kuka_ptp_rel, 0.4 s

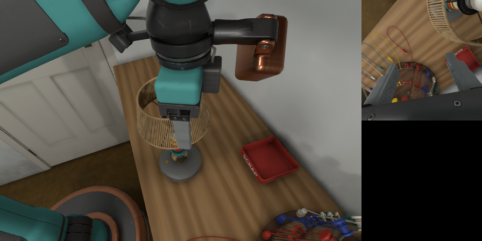R joints -2 -8 83 0 105 19, 536 19 1199, 0 -1 -100, 28 96 -1, 72. Camera 518 -183 1441, 2 65 -76, 99 -12 -7

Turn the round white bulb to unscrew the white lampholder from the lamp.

PTP_REL {A1 -10.65, A2 -0.92, A3 1.72, A4 0.05, A5 -0.94, A6 19.53}
